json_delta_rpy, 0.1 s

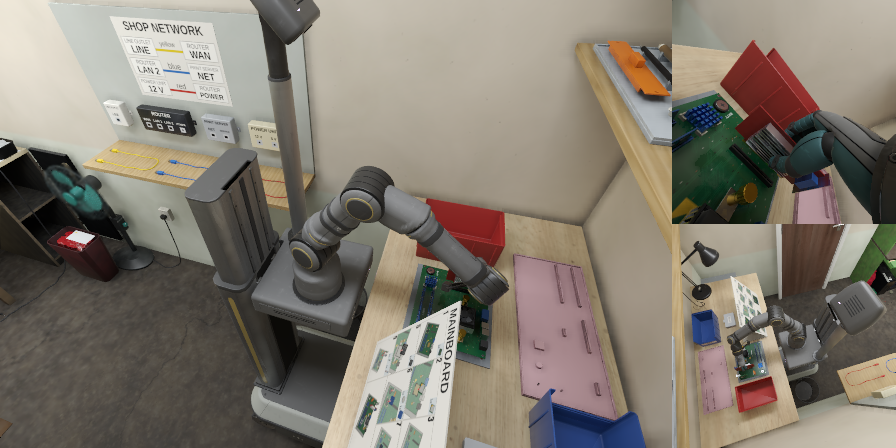R 460 98 89, 6 20 -98, 0 98 20, 7, tips 12 29 105, 21 49 105, 5 49 105. Base. Camera 317 -535 839, -25 68 -69, 95 32 -3

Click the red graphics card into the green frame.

{"arm": {"position": {"x": -0.1, "y": -0.2, "z": -1.3}, "grip": 0.00}}
